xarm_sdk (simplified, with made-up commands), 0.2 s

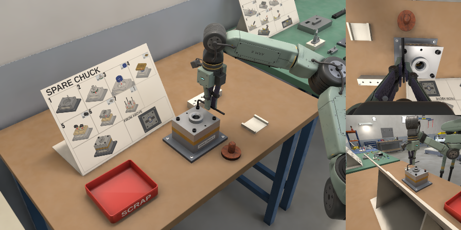R 737 1 143, 0 1 -100, -3 100 1, 5. Base. Camera 81 730 880, 59 -51 -63, -66 -75 -1
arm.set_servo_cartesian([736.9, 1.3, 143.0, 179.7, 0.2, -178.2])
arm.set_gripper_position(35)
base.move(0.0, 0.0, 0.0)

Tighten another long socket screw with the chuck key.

arm.set_servo_cartesian([737.4, 5.1, 143.0, 179.2, 0.5, -182.7])
arm.set_gripper_position(0)
base.move(0.1, -0.1, 0.0)
